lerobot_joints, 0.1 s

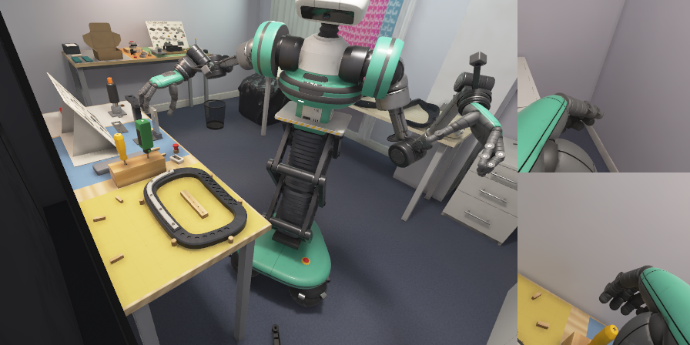R joints -28 61 37 138 31 -75 54, 420 -418 299, 29 -14 -95, 84 -43 32, 65, tips 15 7 124, 21 86 125, 4 87 125, -12 87 121, -28 89 109. L joints 4 27 48 140 48 -93 64, 396 407 398, 64 -49 -59, -61 -80 0, 96, tips 15 12 123, 21 -106 124, 4 -106 125, -13 -107 122, -28 -104 102. Torso joints 323. Base. Camera 1053 217 656, -76 -31 -56, -43 90 8
{"right_j1.pos": -27.7, "right_j2.pos": 61.5, "right_j3.pos": 37.1, "right_j4.pos": 137.7, "right_j5.pos": 30.5, "right_j6.pos": -75.3, "right_j7.pos": 54.0, "right_grip.pos": 67, "right_thumb_x.pos": 15.0, "right_thumb_y.pos": 6.8, "right_thumb_z.pos": 123.9, "right_index_x.pos": 20.9, "right_index_y.pos": 86.4, "right_index_z.pos": 125.3, "right_middle_x.pos": 3.8, "right_middle_y.pos": 86.7, "right_middle_z.pos": 125.0, "right_ring_x.pos": -12.2, "right_ring_y.pos": 87.3, "right_ring_z.pos": 121.3, "right_little_x.pos": -27.6, "right_little_y.pos": 89.1, "right_little_z.pos": 109.1, "left_j1.pos": 3.5, "left_j2.pos": 26.9, "left_j3.pos": 48.1, "left_j4.pos": 139.6, "left_j5.pos": 48.0, "left_j6.pos": -92.8, "left_j7.pos": 63.9, "left_grip.pos": 100, "left_thumb_x.pos": 15.0, "left_thumb_y.pos": 12.0, "left_thumb_z.pos": 123.1, "left_index_x.pos": 21.1, "left_index_y.pos": -105.6, "left_index_z.pos": 124.2, "left_middle_x.pos": 4.0, "left_middle_y.pos": -106.2, "left_middle_z.pos": 125.3, "left_ring_x.pos": -12.6, "left_ring_y.pos": -106.9, "left_ring_z.pos": 121.5, "left_little_x.pos": -28.1, "left_little_y.pos": -104.4, "left_little_z.pos": 102.2, "t1.pos": 322.9, "forward.pos": 0.0, "left.pos": 0.0, "turn_left.pos": 0.0}

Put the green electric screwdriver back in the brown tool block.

{"done": true}
